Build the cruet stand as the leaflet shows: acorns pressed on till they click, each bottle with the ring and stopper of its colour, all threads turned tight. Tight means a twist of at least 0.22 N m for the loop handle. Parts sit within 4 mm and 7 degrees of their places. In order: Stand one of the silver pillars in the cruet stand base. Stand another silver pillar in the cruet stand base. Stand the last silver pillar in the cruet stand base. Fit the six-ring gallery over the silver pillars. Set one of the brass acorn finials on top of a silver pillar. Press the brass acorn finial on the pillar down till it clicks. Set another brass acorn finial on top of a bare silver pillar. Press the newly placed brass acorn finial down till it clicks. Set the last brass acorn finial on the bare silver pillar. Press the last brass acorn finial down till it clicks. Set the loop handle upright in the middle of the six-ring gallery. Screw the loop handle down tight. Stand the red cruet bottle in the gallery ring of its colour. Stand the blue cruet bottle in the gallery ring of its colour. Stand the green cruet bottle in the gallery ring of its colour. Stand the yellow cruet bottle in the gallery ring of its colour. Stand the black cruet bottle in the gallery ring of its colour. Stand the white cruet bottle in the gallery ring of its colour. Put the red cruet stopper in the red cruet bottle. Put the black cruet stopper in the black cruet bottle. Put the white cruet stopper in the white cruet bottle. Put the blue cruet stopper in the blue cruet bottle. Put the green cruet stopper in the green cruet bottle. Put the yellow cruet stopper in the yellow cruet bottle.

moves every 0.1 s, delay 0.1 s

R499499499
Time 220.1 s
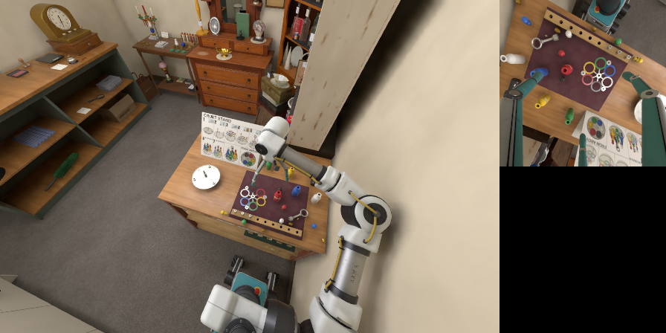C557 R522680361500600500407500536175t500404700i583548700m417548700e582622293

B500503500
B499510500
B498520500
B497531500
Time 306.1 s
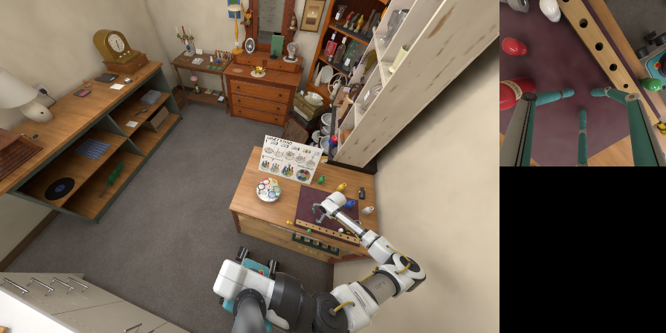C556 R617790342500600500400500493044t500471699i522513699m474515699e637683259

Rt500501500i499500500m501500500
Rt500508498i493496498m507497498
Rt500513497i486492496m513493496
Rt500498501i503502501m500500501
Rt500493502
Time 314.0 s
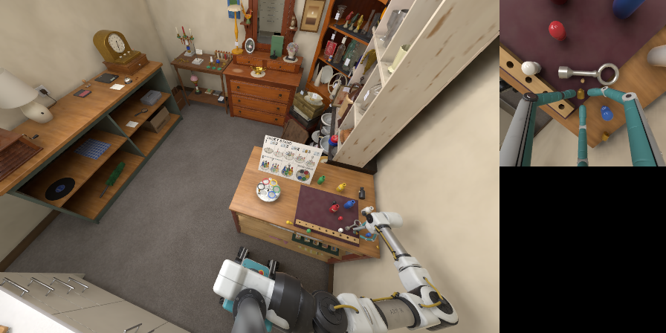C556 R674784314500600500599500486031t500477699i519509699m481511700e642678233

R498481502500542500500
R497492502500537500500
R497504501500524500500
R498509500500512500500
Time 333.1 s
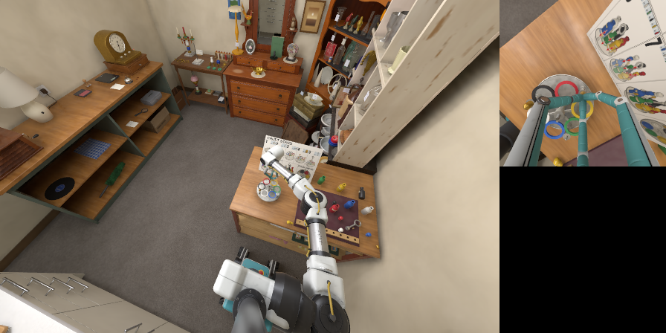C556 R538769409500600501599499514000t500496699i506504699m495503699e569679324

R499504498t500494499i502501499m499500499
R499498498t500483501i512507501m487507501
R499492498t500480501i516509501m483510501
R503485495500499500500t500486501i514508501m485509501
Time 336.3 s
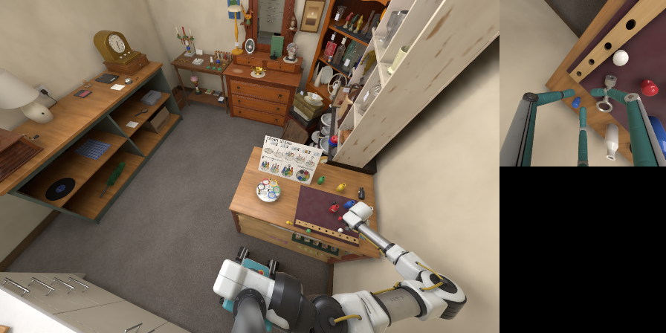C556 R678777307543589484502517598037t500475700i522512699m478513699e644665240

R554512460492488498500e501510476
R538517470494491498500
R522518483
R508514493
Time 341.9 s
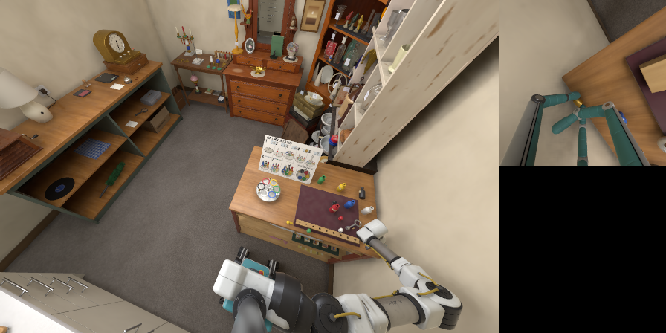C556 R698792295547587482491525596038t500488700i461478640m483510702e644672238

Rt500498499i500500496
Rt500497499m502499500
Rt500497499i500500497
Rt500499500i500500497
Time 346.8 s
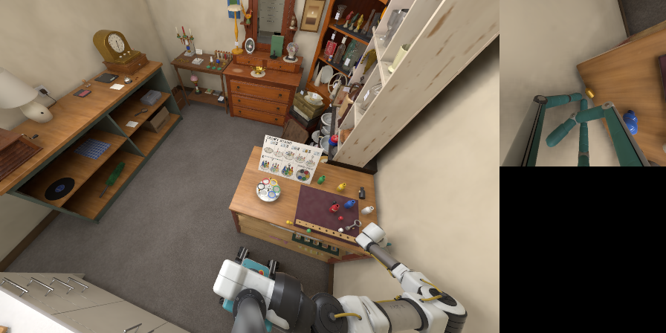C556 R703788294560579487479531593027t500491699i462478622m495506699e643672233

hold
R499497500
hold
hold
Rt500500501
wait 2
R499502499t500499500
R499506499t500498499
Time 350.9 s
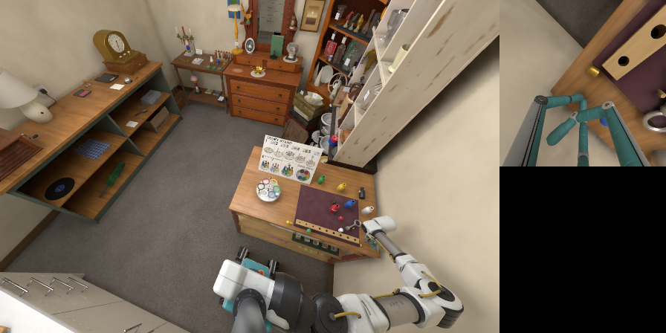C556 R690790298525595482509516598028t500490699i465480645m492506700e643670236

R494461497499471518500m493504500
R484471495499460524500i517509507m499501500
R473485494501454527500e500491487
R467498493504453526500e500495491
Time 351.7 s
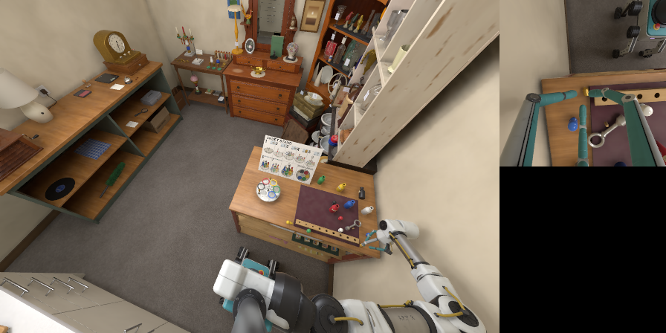C556 R676783296488599494429496571028t500480699i518510699m482511700e644667229

R497504499
hold
hold
hold
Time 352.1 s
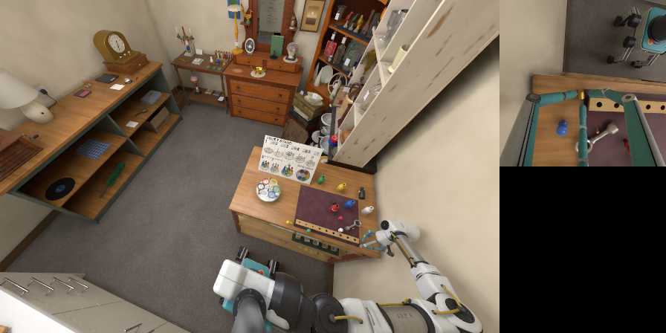C556 R675784296486599494426493567028t500480699i518510699m482511700e644667230

R499504499500499500500
R498509499500498500500
R498513499500497500500
R498513499500497500500
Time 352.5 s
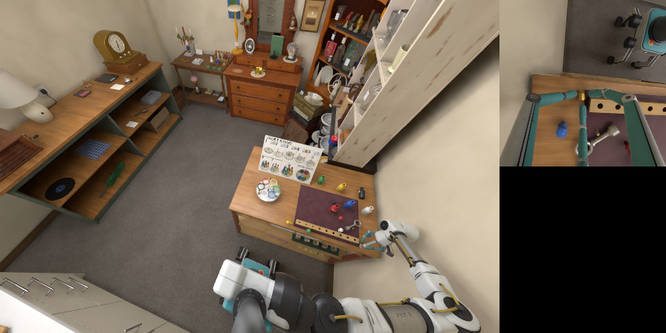C556 R675787296486599494425493566028t500480699i518510699m482511700e644668231

R498512499501497500500
R498510499
hold
R498502499500499500500
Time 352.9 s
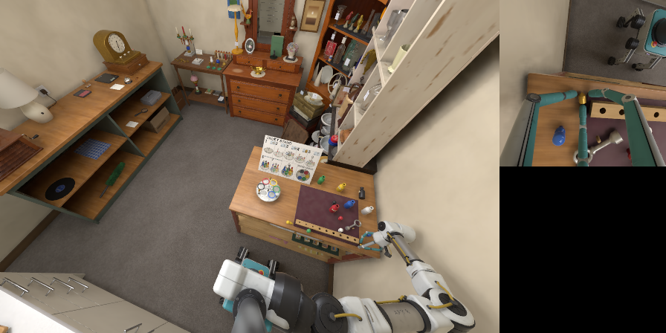C556 R675791296486599494423493564028t500480699i518510699m482511700e644670232

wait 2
Ri500501501
hold
Rt500505500i497499501m505497500
Ri496498501
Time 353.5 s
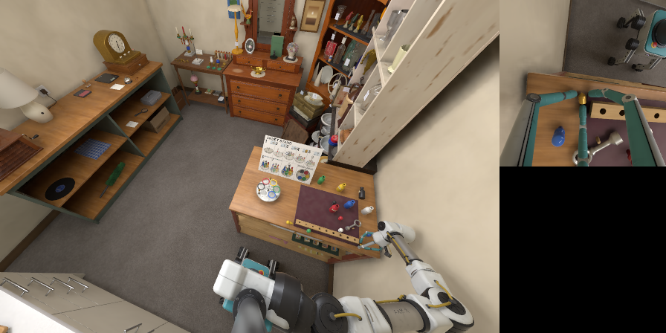C556 R675791296485599494423492563026t500481699i517510699m483510700e644670233

R499500499t500505500m505497500
Rt500505500i495498500m505497500
Rt500505500i495497500m505497500
Rt500505500m505497500
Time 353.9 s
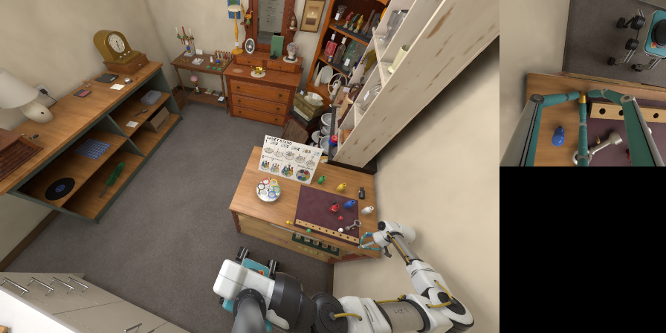C556 R675791296485599494423492563017t500487700i517509700m489507700e644670233

Rt500500499i494497499m501499499
Rt500499499
Ri494497499
hold
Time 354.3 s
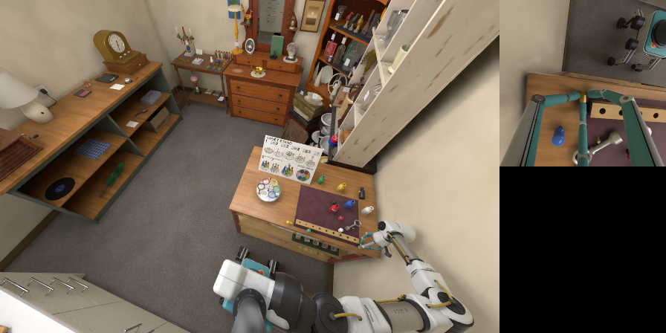C556 R675791296485599494423492563015t500487699i514508699m490506699e644670233

Rt500499500
Ri496498500
hold
hold
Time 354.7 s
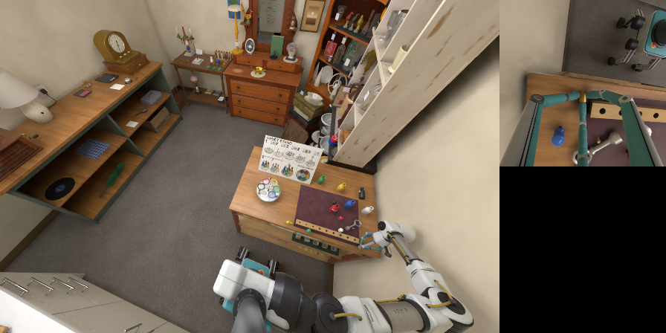C556 R675791296485599494423492563014t500486699i513507699m490506699e644670233

Ri496498500
hold
hold
Rt500501500i498499499m502499499
Rt500505498i492496497m507496497
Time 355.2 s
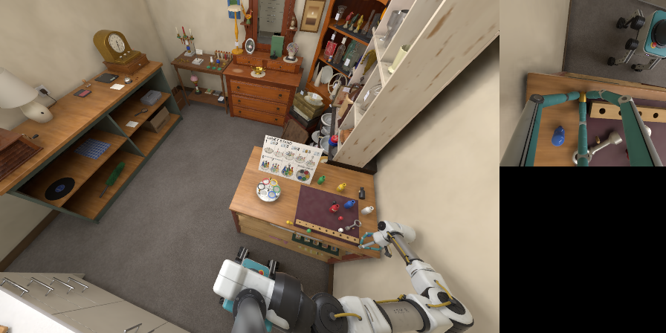C556 R675791296485599494423492563014t500486699i513507700m490506699e644670233

Rt500508497i489494496m510494496
Rt500507498
Rt500505499
hold
R499499499m508496497
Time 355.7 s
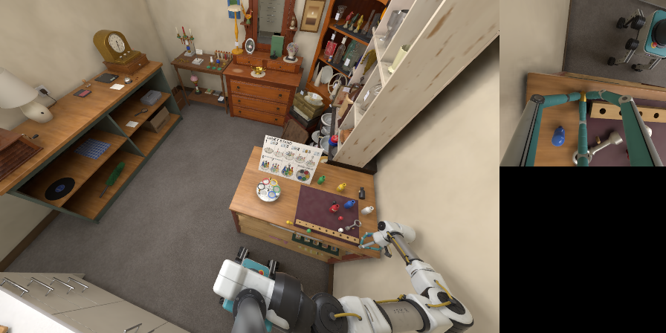C556 R675791296485599494423492563010t500488698i511507698m492504698e644670233

R499497499
R499496499i490494497
R498496499
Rt500503499i494496498m505498499
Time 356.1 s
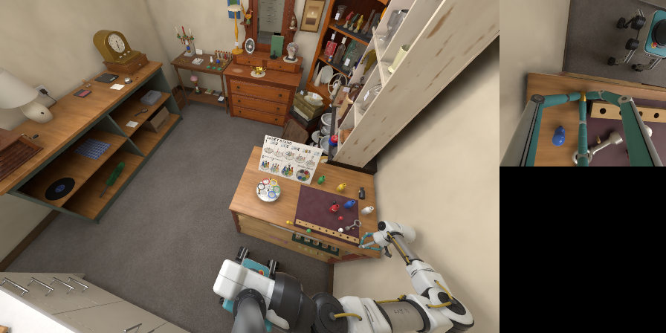C556 R675790296485599494423493563008t500488698i510506699m493504698e644670232

R498497499
hold
hold
R499498499500501499500
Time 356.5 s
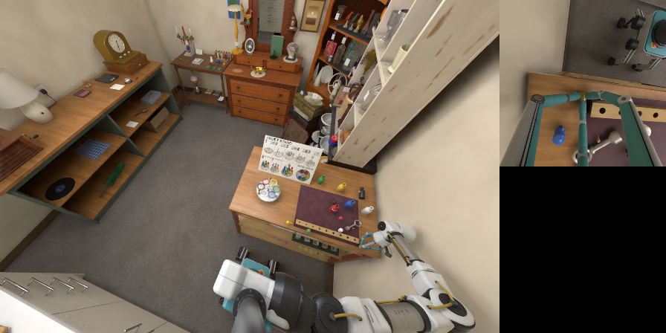C556 R675790296486599494423493563008t500488698i510506699m493504699e644670232

R500498498500502498500
R502499497501504497500
R505499496501505496500
R507499496502506495500
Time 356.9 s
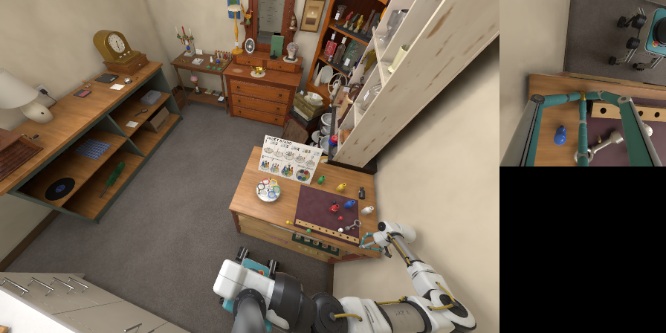C556 R676790295487599495425494565008t500488698i510506699m493504699e644669230

R507499497502507494500i496496498m504497498
R508499497502508494500
R509499497502509494500
R509499497502508494500
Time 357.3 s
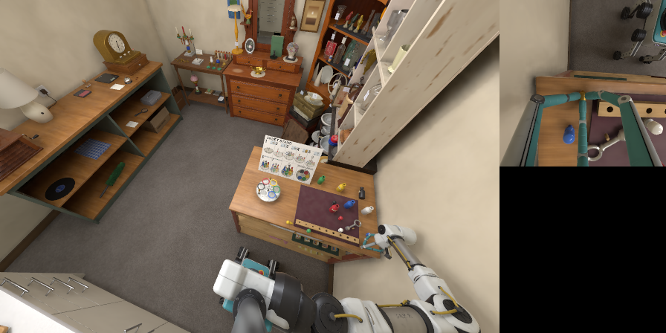C556 R679790295493600498430497571008t500488698i510506698m493504698e644669228

R508499498502507495500
R507499498501506496500
R505499498501505497500t500504499i495496499m505497498
R502500499t500503499i496496499m503497498
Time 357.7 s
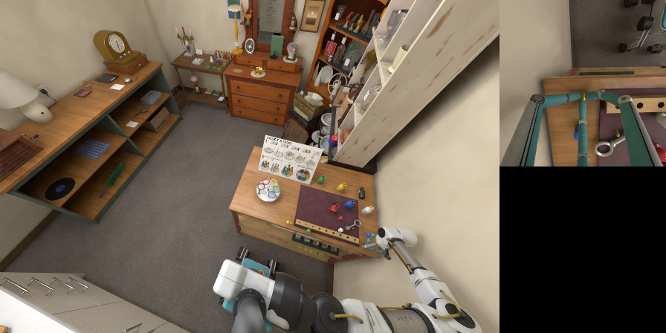C556 R683790295499600500436500577008t500488698i510506698m493504698e644669226

R500501499m504497498
R499502499500500499500t500504499i494495498m505496498
R499503499t500505498m506496497
R499504499i493494497
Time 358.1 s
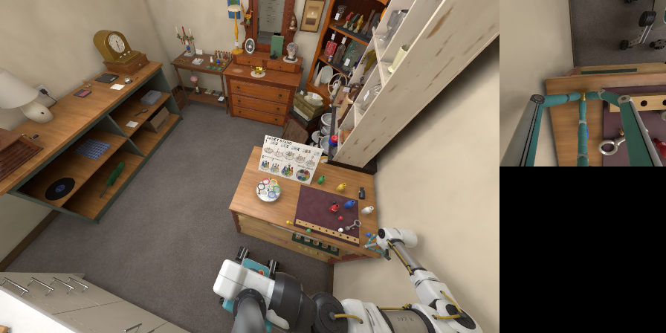C556 R684790295500600500437500578008t500488698i510506698m493503698e644669226

R499505499m507496497
hold
Rt500505499
hold
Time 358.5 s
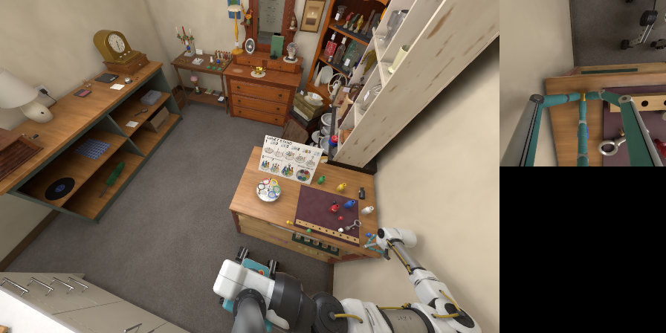C556 R684791295500600500437500578008t500488698i510506698m493503698e645669226

hold
Rt500502499i497497499m503498498
Rt500500499i500500501m500500501
Rt500499500i501500500m499500500
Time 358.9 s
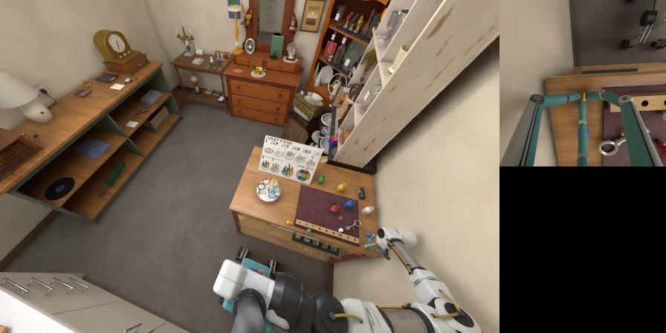C556 R684791295500600500437500578009t500488697i510507698m492504698e645669227

Rt500498500i502500500m499500499
Rt500498500i502500499m499501499
Rt500498500i502500500m498501500
Rt500494501i506502501m491506501
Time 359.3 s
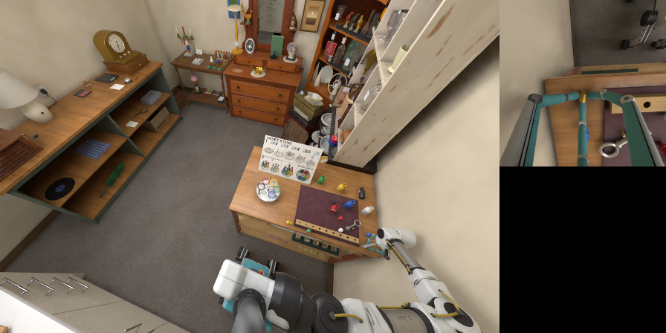C556 R684792294500600500437500578015t500485698i513509698m490505698e644669226

Rt500493502i506502502m489507502
Rt500495501i504502501m493505501
Rt500499501m498501501
R498493500500503500500
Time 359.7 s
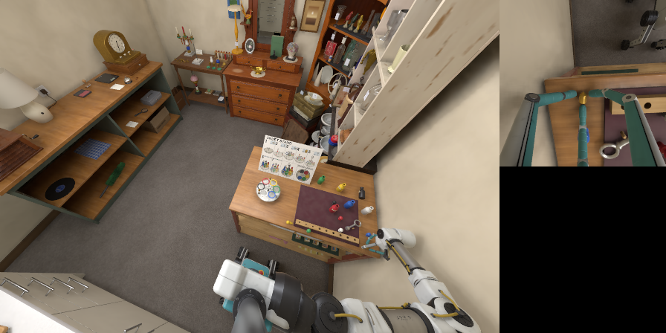C556 R684792294500600500437500578030t500478699i518510699m481511699e644669226

R498484500500509500500
R498478499500523500500e500492494
R498477499500539500500e500492494
R498479498500552500500e501493497
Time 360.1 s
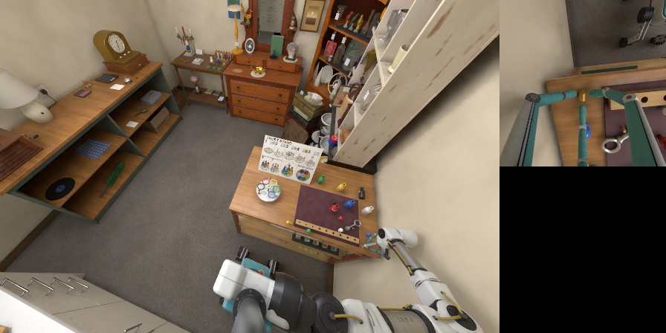C556 R683787295500600500455500589030t500479700i519511699m481511700e644667224

R498481498500559500500
R498485497500560500500
R497490497500558500500
R497498497500547500500
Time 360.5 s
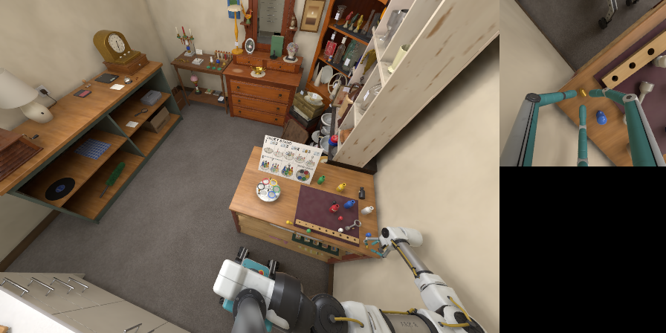C556 R683782294500600500513500599030t500479700i519511699m481511700e644665222

R498506498500529500500
R498510498
hold
hold
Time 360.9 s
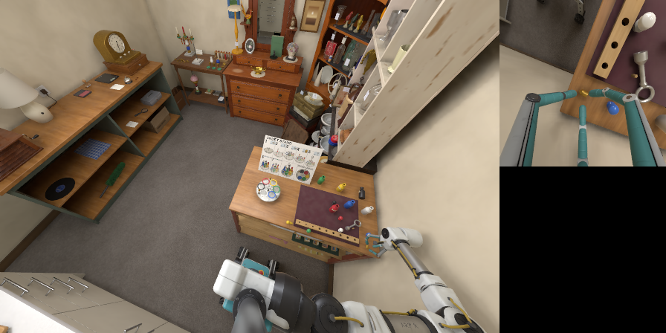C556 R683785293500600500545500589030t500479700i519511699m481511700e644666222

hold
hold
R497503498500497500500
R496508496500495500500
R496513496
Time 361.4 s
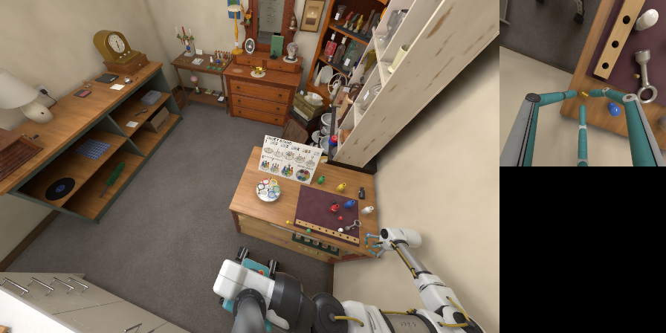C556 R683785293500600500543500590030t500479700i519511699m481511700e644667222

R497514497
R498513499
R499511500
hold
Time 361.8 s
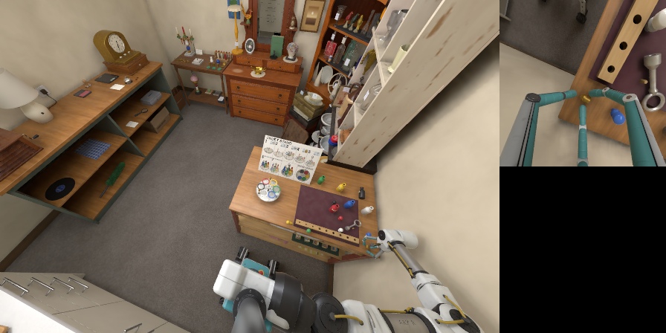C556 R682791293500600500541500591030t500479700i519511699m481511700e644668224

R498503499
R498499499
hold
hold
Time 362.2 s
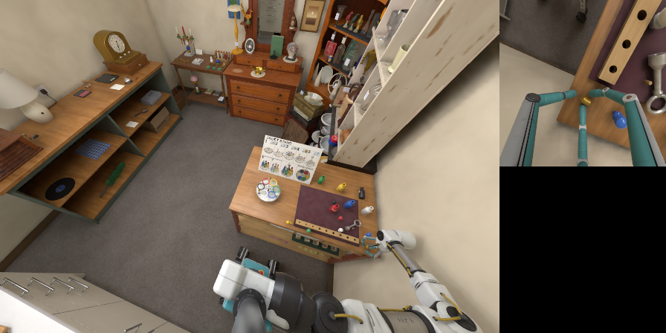C556 R682792292500600500541500591030t500479700i519511699m481511700e644669224

hold
Ri496498501m505497500
hold
Ri495497501m506497500
Ri494496500m506497500
Ri494496499m504498500
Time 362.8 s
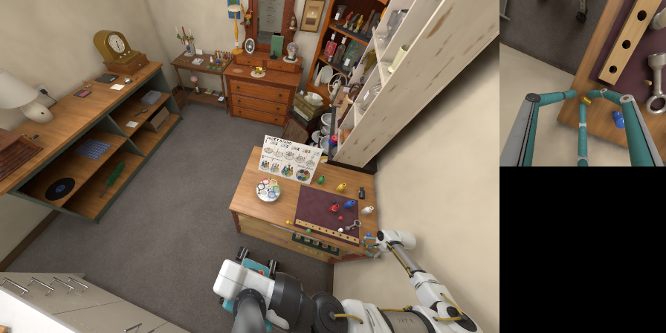C556 R682792293500600500541500591021t500479700i514508700m487507700e644669224

Ri492496498m505497499
Ri490497498m508497498
Ri489498497m510497497
Ri488499496m512498496
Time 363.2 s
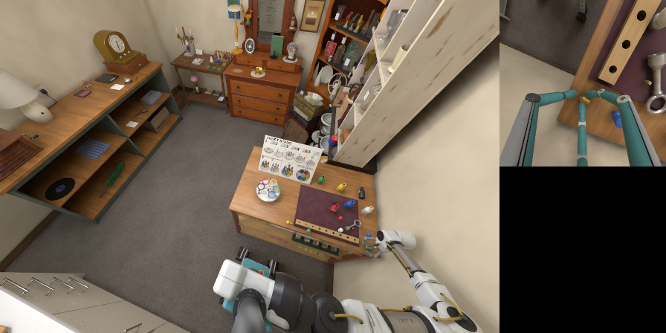C556 R682792292500600500541500591019t500479700i512505700m487505700e644669224

Ri488500497m513499497
Ri488501496m513500496
hold
hold
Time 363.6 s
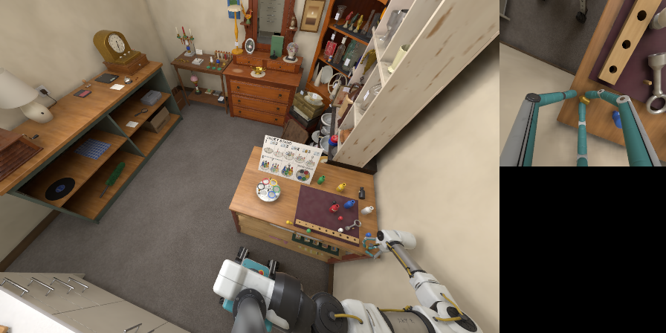C556 R682792292500600500541500591019t500479700i512507700m488506700e644669224

R497485500
R494472502500501501500
R480462509499503504500e501488496
R462461517497506508500
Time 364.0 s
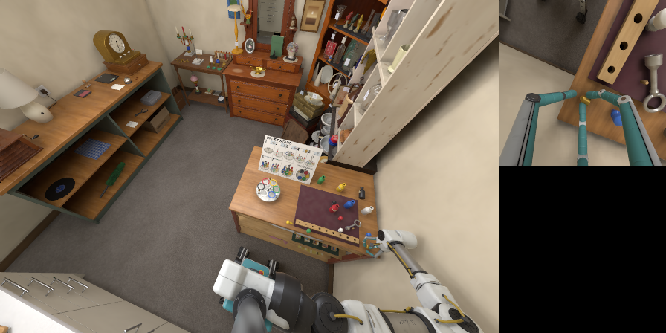C556 R681787293499600500541500591019t500479700i512507700m488507700e643667221

R444467527495509512500
R432475532494511514500
R426483534493513515500
R424488535492513516500e501502538
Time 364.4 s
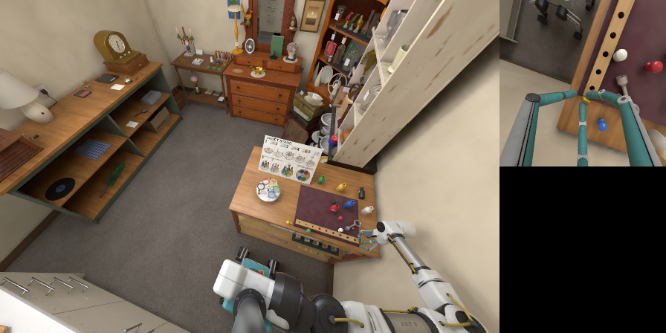C556 R660776303484599495551512585019t500479700i512507700m488507700e644665227

R424492535491514517500
R424494536490514517500
R424496535489514517500
R424498535488514518500
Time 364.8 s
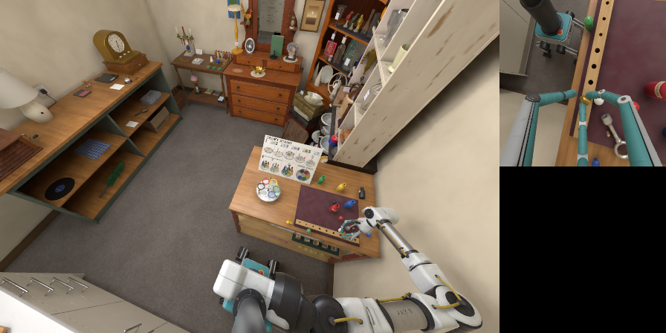C556 R637774312467594489559529575019t500479700i512507700m488507700e644665240

R424499535487513518500e489513553
R424500536486513518500e486515553
R423501536486513517500e483517554
R423503535485513516500e480522552
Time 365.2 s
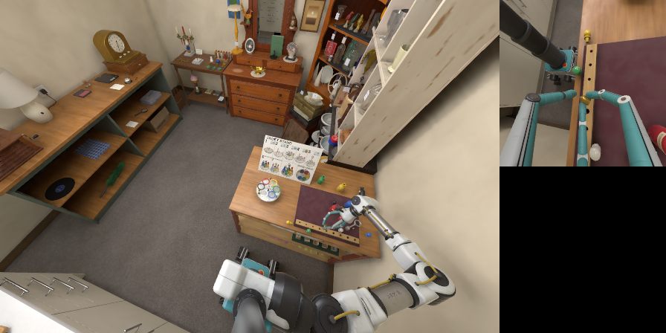C556 R607774325445581481561555557020t500479700i512507700m488507700e640671258

R423503535485512515500e476524552
R423505534485511515500e472528552
R423507535485510515500e467530551
R423509535485509514500e461533552
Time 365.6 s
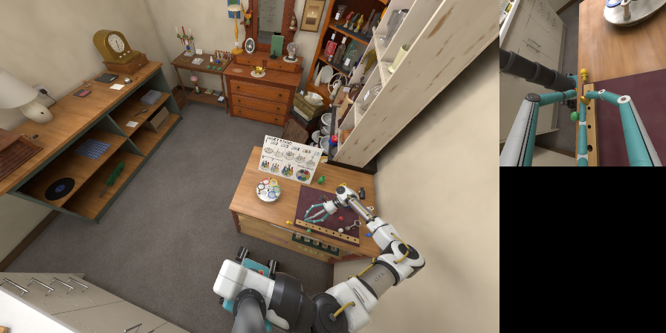C557 R581775337429566476556574538020t500479700i512507700m488507700e631679275

R423512534485508513500e456536550
R426516533486507512500e450538547
R436522527488506510500
R451526521491504508500
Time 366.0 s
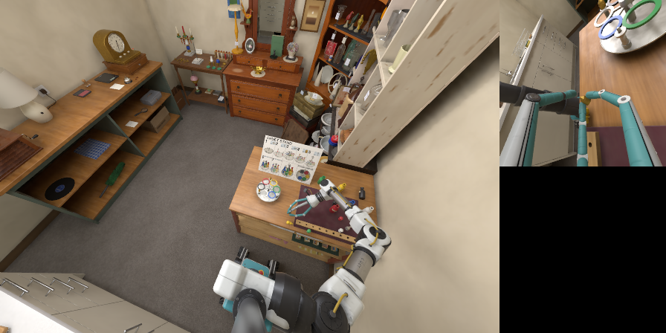C557 R556779347418551472547586520020t500479700i512507700m488507700e616690291

R470525513e459534520
R484521506498502502500e472527510
R494513501
R498506498500501500500
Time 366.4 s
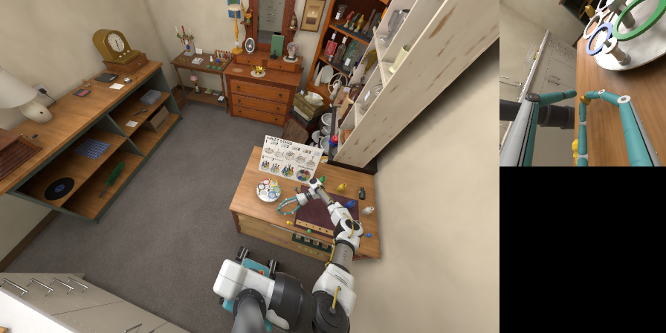C557 R549786350416546472543589515020t500479700i512507700m488507700e606700295

hold
hold
hold
hold
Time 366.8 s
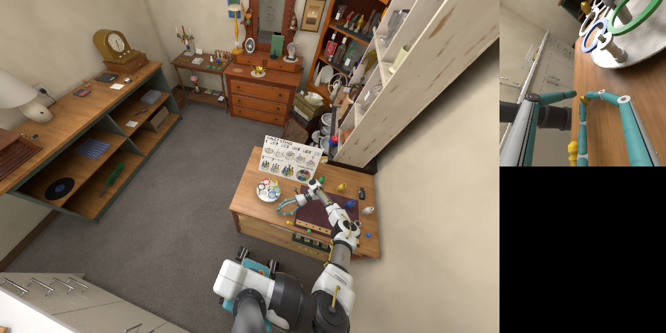C557 R549787350415546472543589515020t500479700i512507700m488507700e605701295

hold
R499502499
R499506498
R499508498
R499508498
R501506500
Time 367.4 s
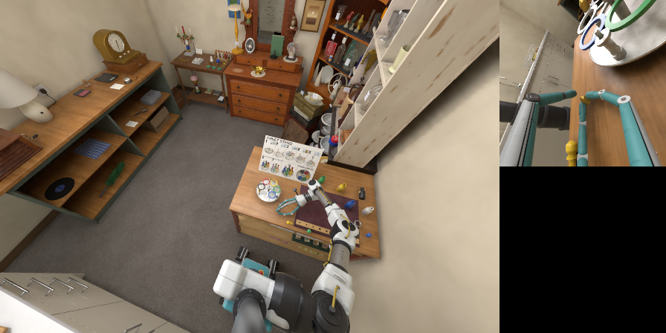C557 R549789350416546472543589515020t500479700i512507700m488507700e603702296

R502504500
R502502500
hold
R500500499
